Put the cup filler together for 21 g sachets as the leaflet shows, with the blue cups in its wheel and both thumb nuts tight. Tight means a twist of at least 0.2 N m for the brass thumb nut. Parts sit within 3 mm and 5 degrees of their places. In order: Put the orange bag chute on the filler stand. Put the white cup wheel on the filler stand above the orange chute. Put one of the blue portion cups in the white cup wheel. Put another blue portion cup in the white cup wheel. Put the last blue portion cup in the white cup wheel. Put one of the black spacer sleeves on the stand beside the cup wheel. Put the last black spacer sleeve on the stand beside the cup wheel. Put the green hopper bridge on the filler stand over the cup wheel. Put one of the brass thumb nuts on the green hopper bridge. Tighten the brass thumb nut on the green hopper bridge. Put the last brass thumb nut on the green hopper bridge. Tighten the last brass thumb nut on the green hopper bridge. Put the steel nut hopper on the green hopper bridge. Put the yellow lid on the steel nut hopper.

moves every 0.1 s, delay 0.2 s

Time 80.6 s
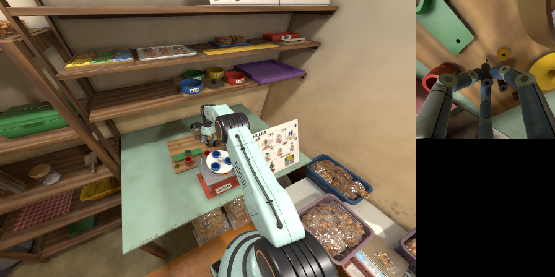C544 R498671421500600499574500567012t500488646i513507646m487508646e520573343 E476544

R493462464498517497500
R493462462499517498500
R494463462499516498500i484492491
R494464461499516497500
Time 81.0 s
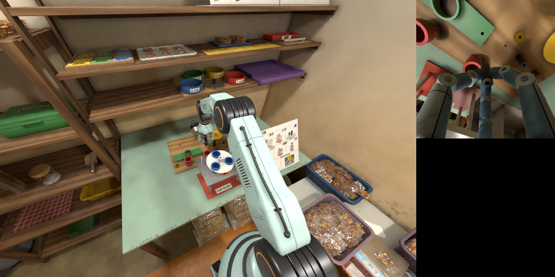C544 R495656407503600498588499548012t500488646i513507646m487508646e519552333 E476544

R495466461499515498500
R495466459500515498500
R496466459500515498500
R496467459501515499500
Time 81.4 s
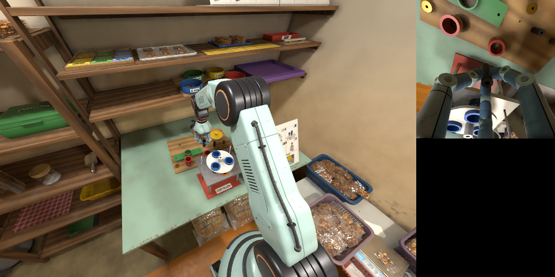C544 R493641389505600497596496526012t500488646i513508646m487508646e519535318 E476544

R497469458501515499500
R498471457501514499500
R498481462501512499500
R499491470500509499500
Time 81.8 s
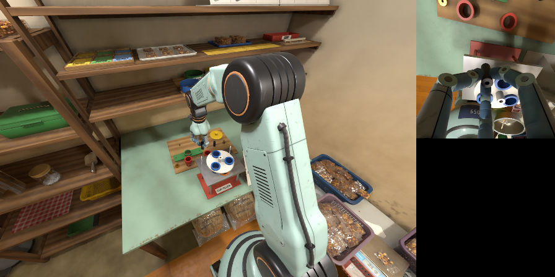C544 R491627371506600499600494504012t500488646i513508646m487508646e523522301 E476544

R499501484499505499500
R499507496
R499508500
R500505501
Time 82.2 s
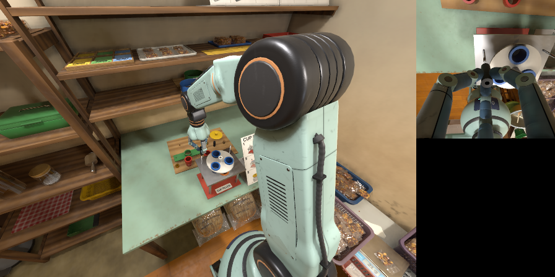C544 R491624361507600499599493492012t500488646i513508646m487508646e524519296 E476544

hold
R500501500
hold
hold
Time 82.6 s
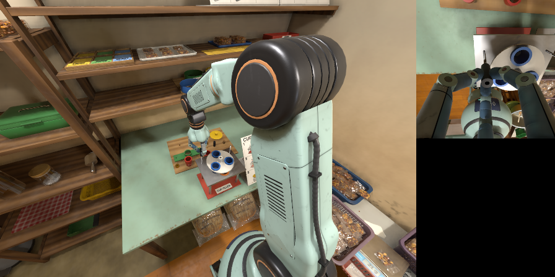C544 R491626361507600499599493493012t500488646i513508646m487508646e524519296 E476544

R499500502
R498500503
R498500503
hold
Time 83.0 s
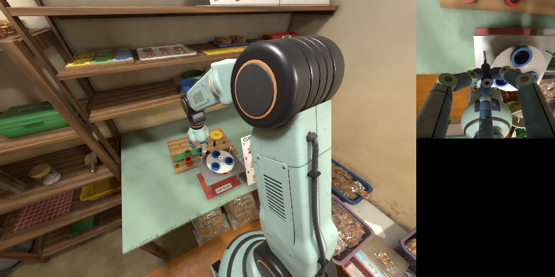C544 R491626361507600499599493493012t500488646i513508646m487508646e523520297 E476544

hold
hold
R500501500500500499500
R500502501
R500502501
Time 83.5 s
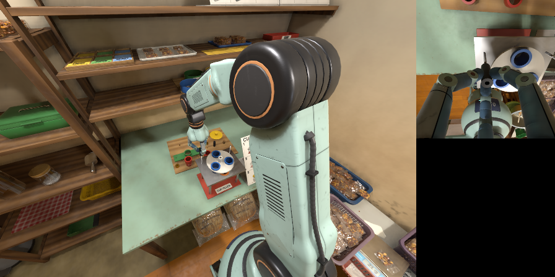C544 R490626362507600499599492493012t500488646i513508646m487508646e523520297 E476544

R500502501
R500504500t500512494i485491491m516492491
R500506500
hold
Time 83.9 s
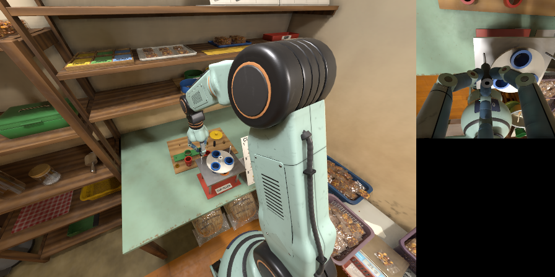C544 R490627362508600499599492493012t500488646i513508646m487508646e523521298 E476544

hold
R500498500
R500493500
R500493500t500510495i487493493m513492493
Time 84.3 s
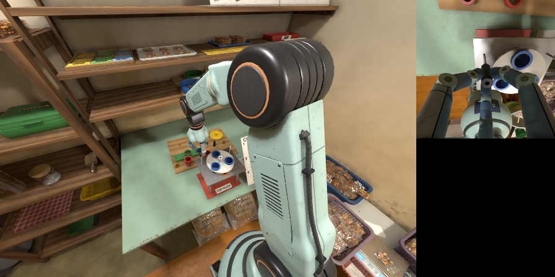C544 R490627362508600499599492493012t500488646i513508646m487508646e523521298 E476544

Rt500508496i489495494m511494494
hold
hold
R501502499499500501500m511493494
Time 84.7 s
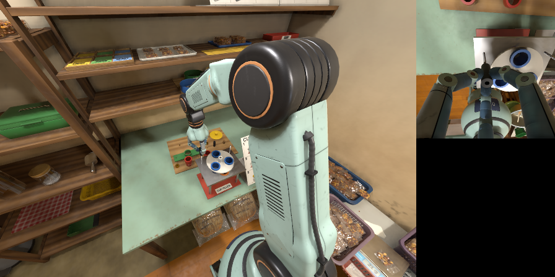C544 R490626362508600499599492493013t500488646i513508646m487508646e523520297 E476544

R501503498500500502500
R501503499
R500502500
R500504500
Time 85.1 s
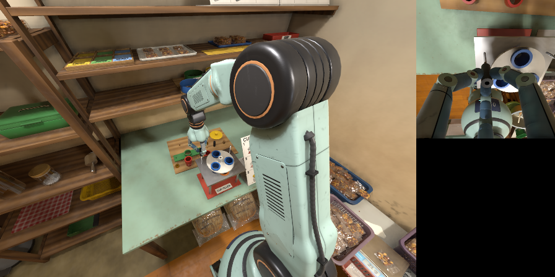C544 R491627362506600499600494493013t500488646i513508646m487508646e524520297 E476544

R500506500
R500505500
hold
hold
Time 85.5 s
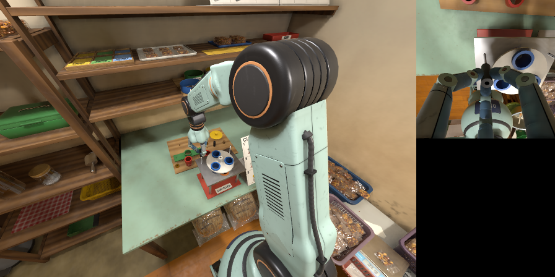C544 R491629362506600499600494493013t500488646i513508646m487508646e523520298 E476544

hold
R500509500
R501519500499500501500
R501522500
R501522501500500500500
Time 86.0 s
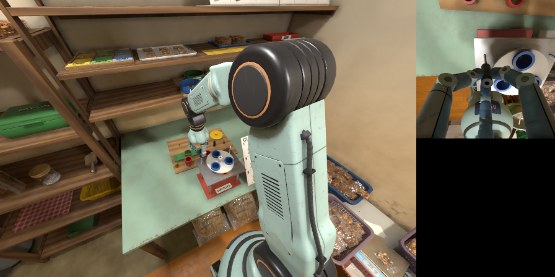C544 R490631362506600498600494493013t500488646i513508646m487508646e522522300 E476544

R500522500i490493495m512494494
R500521500
R500514500
R501507500
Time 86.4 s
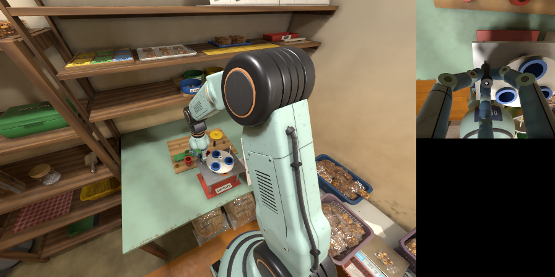C544 R491641362506600498600494493013t500488646i513508646m487508646e520525304 E476544

hold
hold
hold
Rt500504498i495497497m506497497
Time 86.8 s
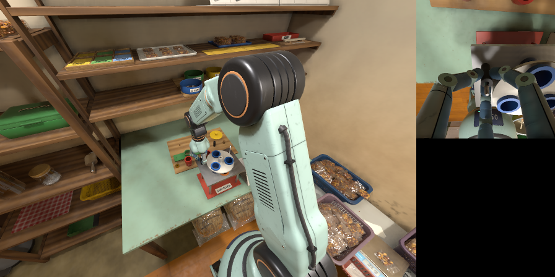C544 R491644362505600498600494493013t500488646i513508646m487508646e520525305 E476544

Rt500501500i499500500m501500500
Rt500498500i502501500m498501500
Rt500496500i504502500m496502500
Rt500491500i506503500m494503500
Rt500492500i506503500
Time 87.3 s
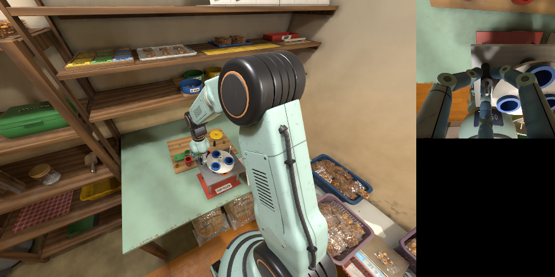C544 R491644362505600498600494493017t500485647i515509646m485509646e520525305 E476544

Rt500495500i502501501m498501500
hold
hold
hold
R499479501t500496500i504502500m497502500
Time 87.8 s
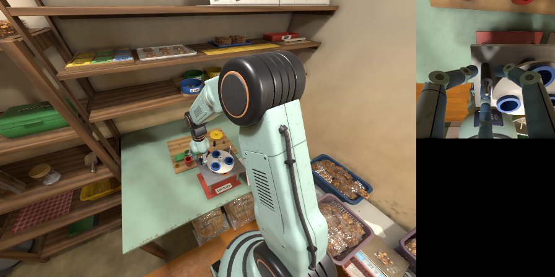C544 R491644362505600498600494493028t500478647i519511647m481511647e520525305 E476544

R499459502
R502462508503502502500
R505475519505503503500
R506490533506504503500
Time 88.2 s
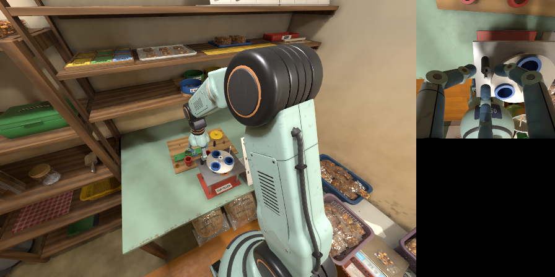C544 R491631364504600500600496491035t500474647i522512647m478513647e523521300 E476544

R506501543507505503500
R506509548506505503500
R506514547505504502500
R507519546504504502500
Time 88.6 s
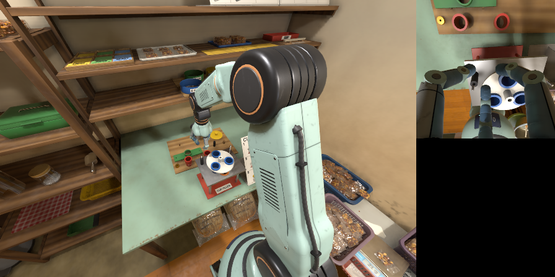C544 R494630381500600508599502485036t500474647i523513647m478513647e524525306 E476544

R507523544504504502500
R509525543503504501500
R510527542501504501500
R511529540500504501500
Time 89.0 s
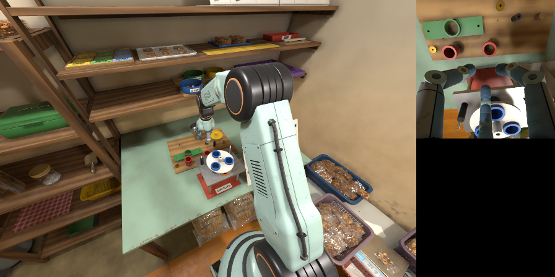C544 R497639400498599513598504479036t500474647i523513647m478513647e523535320 E476544

R512531538499504500500
R514533535498504500500
R515535532497503500500
R517538529496503500500
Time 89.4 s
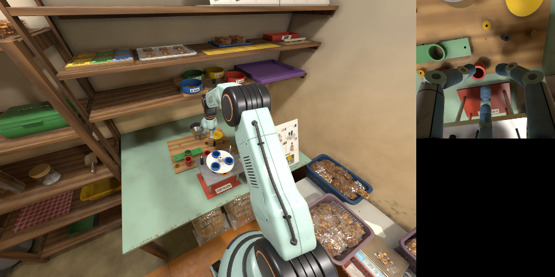C544 R502652417499599510596504473036t500474647i523513647m478513647e524553334 E476544

R519538525495503499500
R517534518495502499500
R513525511496502500500
R507513505498501500500
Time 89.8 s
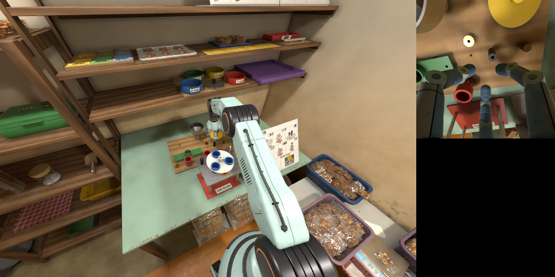C544 R510668427500600502595501469036t500474647i523513647m478513647e527575345 E476544

R502504502
hold
hold
R499510501
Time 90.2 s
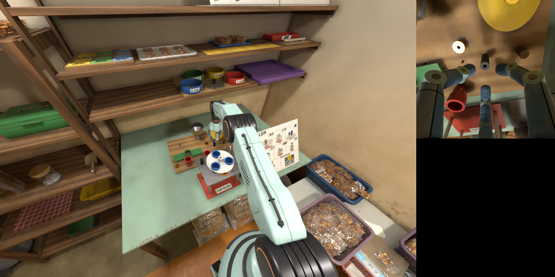C544 R512671428500600500595500468036t500474647i523513647m478513647e528581348 E476544

R499518501
R499521501
R499519501
R500515500
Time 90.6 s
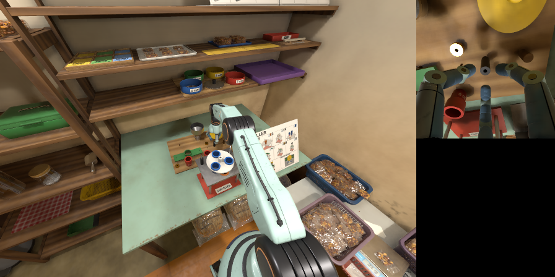C544 R511677429500600500595500468036t500474647i523513647m478513647e527586348 E476544

R500509500
R500504500
hold
hold
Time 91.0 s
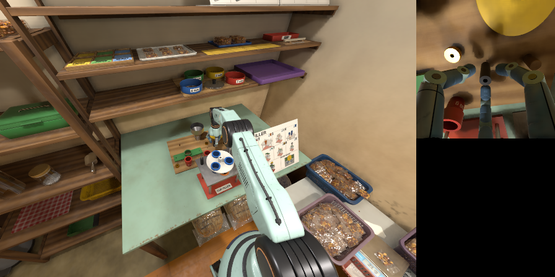C544 R511682429500600500595500468036t500474647i523513647m478513647e527589349 E476544

Rt500505500i495497500m504497500
hold
Rt500505500i495497500m504498500
Rt500505500i495497500m505498500
Rt500505500i495497500m504498500
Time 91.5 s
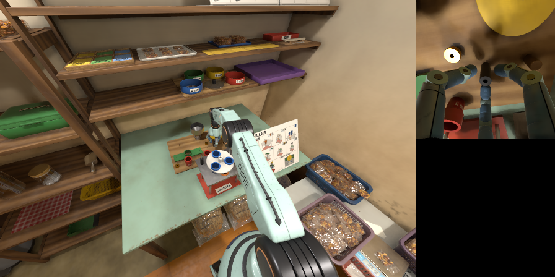C544 R511682429500600500595500468028t500478647i519511647m481511647e527589349 E476544

Rt500505500i495497500m504497500
Rt500505500i494497500m504497500
Rt500505500i494497500m504497500
Rt500501500i498499499m505497500
